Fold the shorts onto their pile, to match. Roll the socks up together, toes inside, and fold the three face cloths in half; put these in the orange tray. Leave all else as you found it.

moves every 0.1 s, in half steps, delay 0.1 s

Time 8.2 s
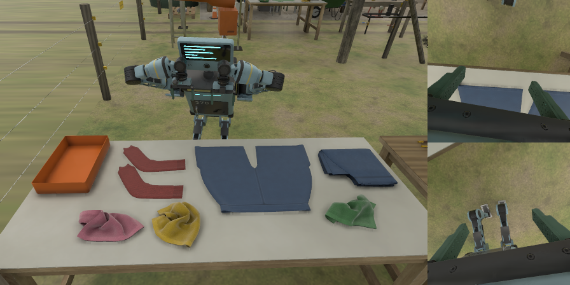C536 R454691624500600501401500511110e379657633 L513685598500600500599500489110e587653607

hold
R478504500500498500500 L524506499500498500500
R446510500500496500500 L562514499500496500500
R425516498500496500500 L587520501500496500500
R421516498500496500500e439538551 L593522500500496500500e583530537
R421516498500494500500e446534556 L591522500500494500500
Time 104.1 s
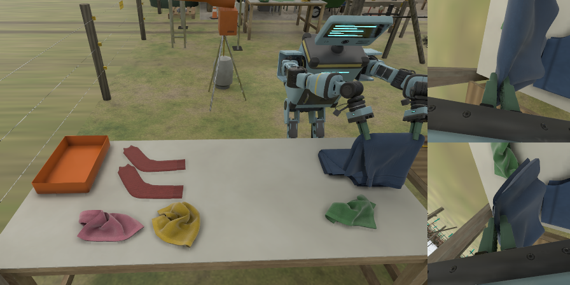C536 R661663479528576442496562579007e604634577 L710663482477576439496561579008e753640585

R497542538498500500500 L499542540
R499538538 L499538538496500500500
R497540540498500498500 L499540538
R499540540498500498500 L499542540498500500500
R499540540498500500500e462506513 L499540540498500500500
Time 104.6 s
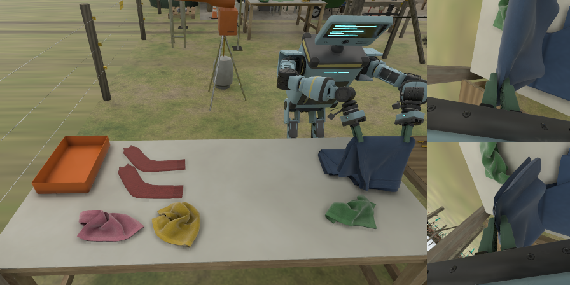C536 R661673489529575441496563578007e593637579 L709673491477575438496563578008e766647587

R497540538498500500500 L499540538
R499540538496500500500 L499540538498500500500
R497540538 L499538538
R497538536 L499536536498500500500
R498532534498500500500 L498534534
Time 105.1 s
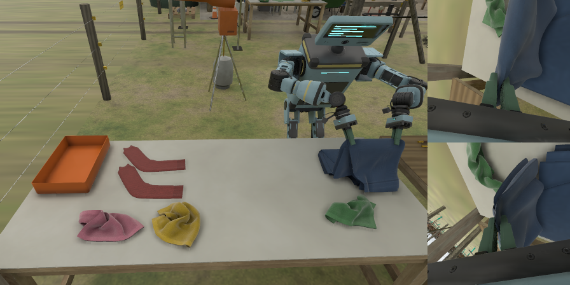C536 R660685499529574439497564576007e584641581 L709685502477574437496564577008e776654591

R498532534 L498532534498500500500
R498534534 L498532534
R496532532498500500500 L498532534
R498532532 L498534534498500500500
R498532534498500500500 L498532534
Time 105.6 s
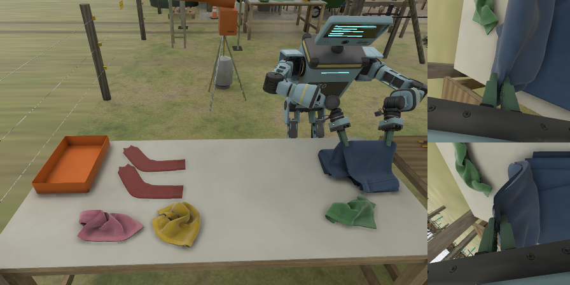C536 R660694509529573438497565576007e578645584 L708694511477573436496565576008e782660594

R498532534 L498532534
R498532534498500500500 L498532532498500500500
R498532534e486512508 L498534532
R498534534498500500500e492512506 L500532534498500498500
R498534532 L498532534
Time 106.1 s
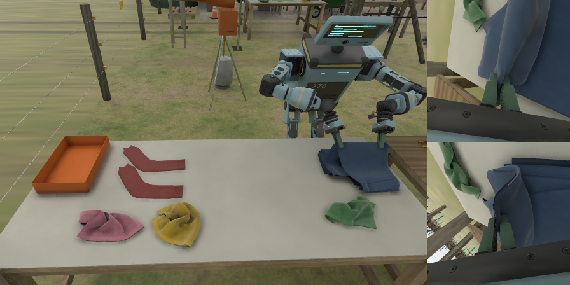C536 R659704519529572437497567575007e574650586 L708704521477572435496567575008e787666599

R498532532 L498532534498500500500
R496532534498500500500 L498532534
R498530534 L498532534
R498532534 L498532534
R498532532 L498532532498500500500
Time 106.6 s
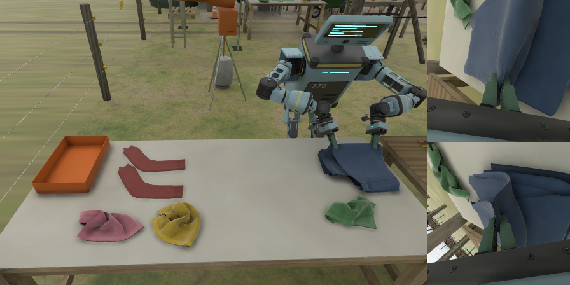C536 R659712528529571436497567574007e572655588 L707712530477571434497567574008e789671602

R498532532498500500500 L498530532
R498532534 L498532534
R498528532 L498528532
R498518520 L500518520
L500506508
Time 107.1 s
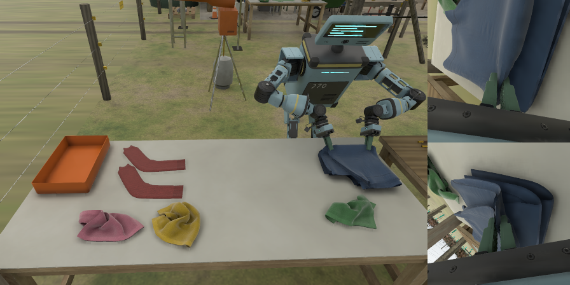C536 R658721537529571436496568573007e570662591 L707721540477571433496568573008e792677606

hold
hold
hold
R500506510 L500506512
R498514522502500500500e498500500 L500514522502500500500e504502504
R498516528504500500500e498502502 L498516528504500500500
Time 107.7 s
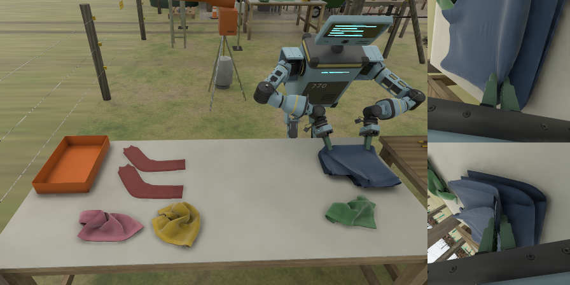C536 R658722539529571436497568574007e569662591 L707722542477571433496568574008e792678606

R498514526504500500500 L498514528506500500500
R498510518 L498512518
R500506508502500502500 L500510510
hold
hold
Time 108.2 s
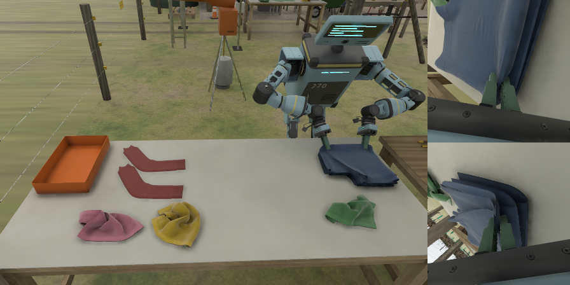C536 R658724543529572437497566575007e569663591 L707723545477572434496567574008e793678607

R498504502502500500500
R500504502502500500507 L500508506504500500506
R500502502
R500500500502500500515 L500508506504500500515
R500496498 L500506504
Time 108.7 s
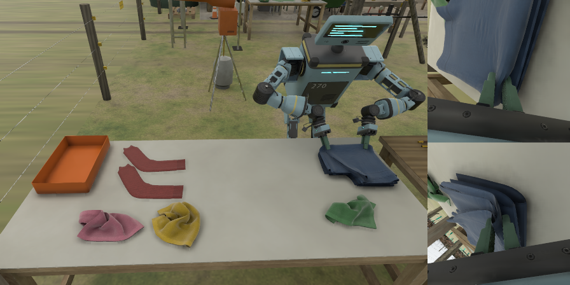C536 R658724544529573438497566575028e569663591 L707722545477571434496567574026e793678607

R500498502 L500512508
R500494516504500500500 L500508522508500498500
R500490530508500500500 L499504538512500500500
R499490538508500502500 L499502544514500500500
R499490540508500502503 L499498542512500500503
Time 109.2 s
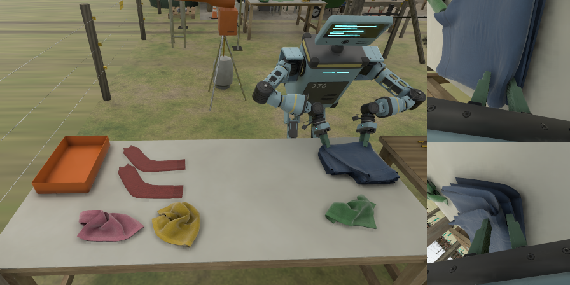C536 R658722549529576441496562578028e568662592 L707722551477575438496563578028e794677608

R499490538510500500500 L497494540510500500500
R494490534512500500507e492482502 L501488536512500502507
R480478522518500502500 L516476522518500502500
R466466508524500502507 L532464510524500502507
R460458501528500502500 L540456505528500502500e526446506
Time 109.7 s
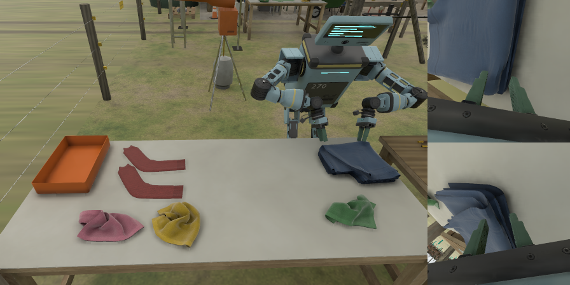C536 R655718556528582451496552585044e565658593 L709718559476582448496552585044e796675608

R460458501530500502508 L540456505530500502508
R460456501530500502500 L540456503530500502500
R458458503530500502507 L540458505530500502507
R458456503528500502500 L540456505528500502500
R464460503526500502500 L538460505526500502500
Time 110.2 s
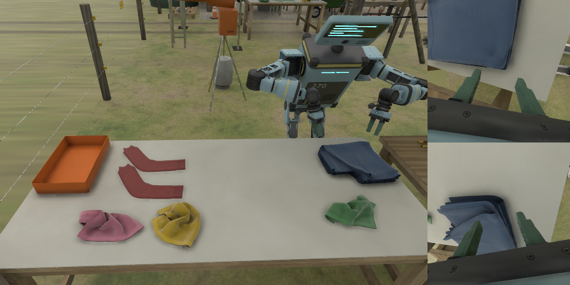C536 R642705557526594477496525597060e557645600 L721705560475594475495525597060e803661611

R480474500516500500500 L522474504516500502500
R492492500 L506492502506500500500
R498500500502500500500
hold
hold
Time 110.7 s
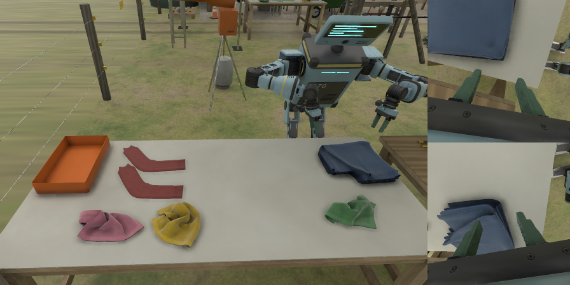C536 R639701557527595485496517598060e556644601 L724701561475595482495518598060e804659611

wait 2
L500500500
B500499500
B500497500
L500500500 B500496500
B501494500
B501493500
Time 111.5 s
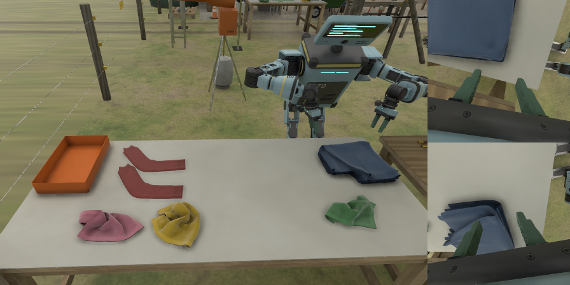C536 R638701556527595484496517598060e554644601 L722701561475595482495518598060e802659611

B501492500
B501490500
B501489500
B501488500
B501486500
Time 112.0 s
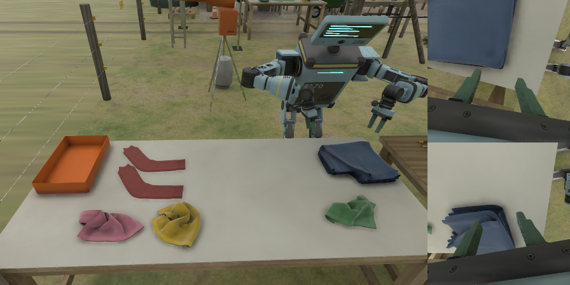C536 R633701555527595484496517598060e550644600 L718701560475595482495518598060e798659610

B501485500
B501484500
B501482500
B501481500
B502480500
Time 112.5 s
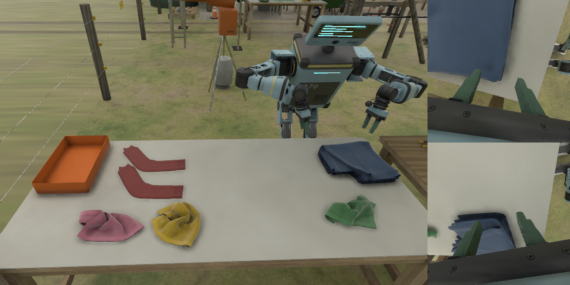C536 R624701554527595484496517598060e542644599 L709701558475595482495518598060e789659609

B502479500
B502477500
B502476500
B502475500
B502474500
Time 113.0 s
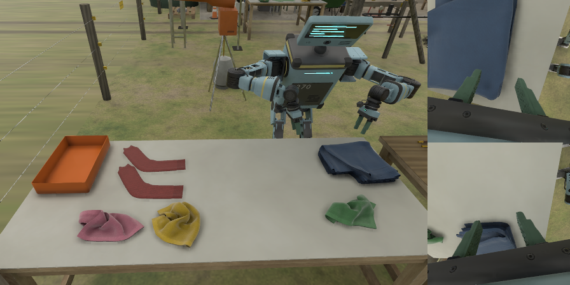C536 R610701552527595484496517598060e527644596 L695701556475595482495518598060e775659606

B502473500
B502472500
B502471500
B502470500
B502469500
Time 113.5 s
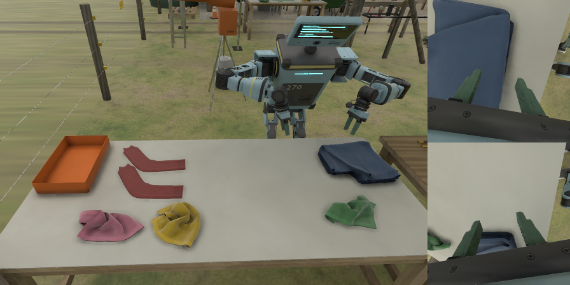C536 R596701550527595484496517598060e515644595 L681701554475595482495518598060e762659605

B503468500
B503467500
B503466500
B502465500
B502465500
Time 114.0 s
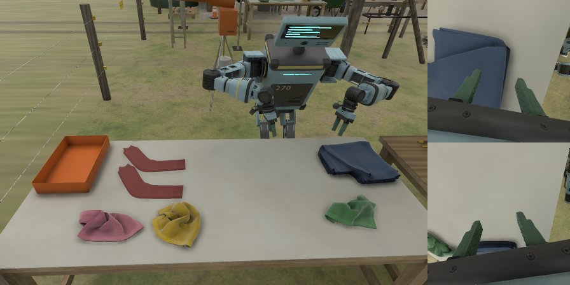C536 R578701547527595485496517598060e497644592 L663701551475595482495518598060e745659602

B503465500
B503463500
B503463500
B503463500
B503462499
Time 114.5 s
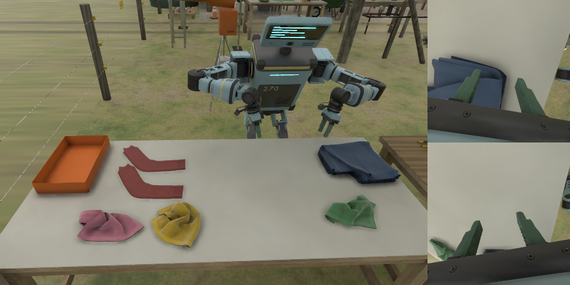C536 R558702544527595485496517598060e477644589 L643701548475595482495518598060e725659599

B503461500
B503461500
B503460500
B503460500
B503460500
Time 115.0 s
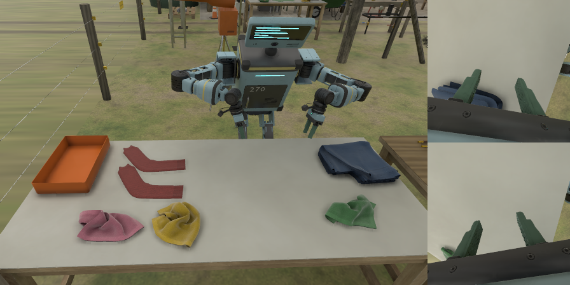C536 R537701541527595484496517598060e456644586 L622701545475595482495518598060e703659596

B503460500
B503460500
B503459500
B504459500
B504459500
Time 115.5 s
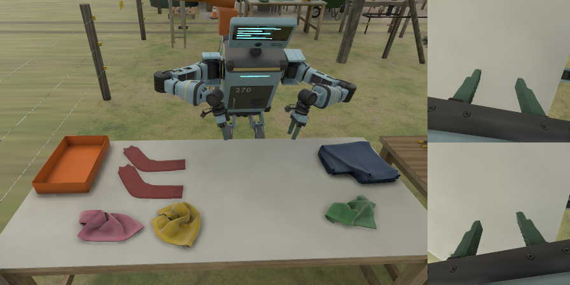C536 R512701537527595484496517598060e429644582 L597701541475595482495518598060e677659591

B503460500
B503460500
B503459500
B503459500
B503460500
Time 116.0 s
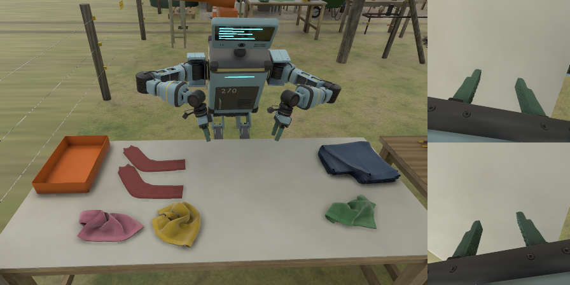C536 R490701534527595484496517598060e407644578 L575701538475595482495518598060e654659588

B503460500
B503460500
B503460500
B503461499
B503462499
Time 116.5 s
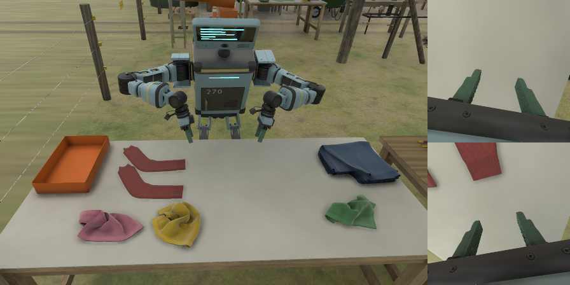C536 R470701531527595484496517598060e389644576 L555701535475595482495518598060e637659585

B503462500
B503463501
B503463500
B503463500
B503464500
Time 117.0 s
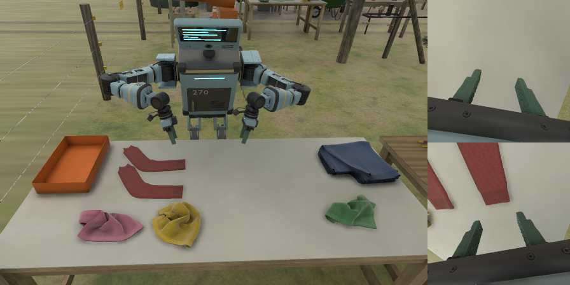C536 R448701527527595484496517598060e364644572 L532701531475595482495518598060e612659582

B503465500
B503466500
B502467500
B502468500
B502468500
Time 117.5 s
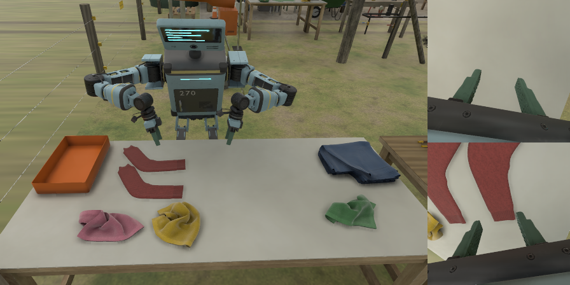C536 R431702525527595485496517598060e349644570 L516701529475595482495518598060e597659579

B503469500
B503470500
B502471500
B502472500
B502474500
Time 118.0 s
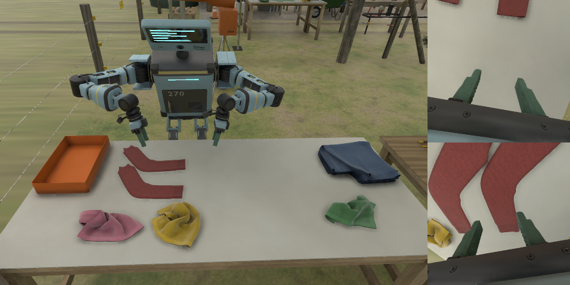C536 R413701522527595484496517598060e330644567 L498701526475595482495518598060e577659576

B502475500
B502475500
B502476500
B502478500
B501479500
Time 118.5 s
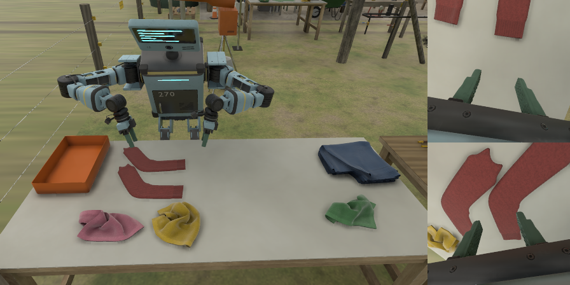C536 R399701520527595484496517598060e316644565 L484701524475595482495518598060e564659574

B501480500
B502481500
B502483499
B501484499
B501485500
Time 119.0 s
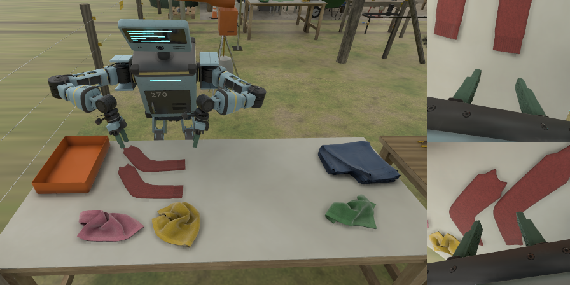C536 R389702518527595484496517598060e306644563 L474701522475595482496518598060e554659572

B501487501
B501488500
B501489500
B501491500
B500492500
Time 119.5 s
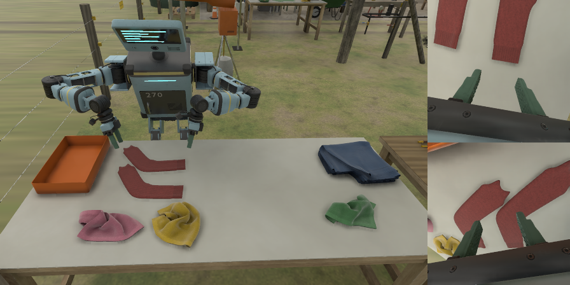C536 R383701518527595484496517598060e301644562 L468701522475595482495518598060e548659572

B500493500
B500495500
B501496500
hold
hold
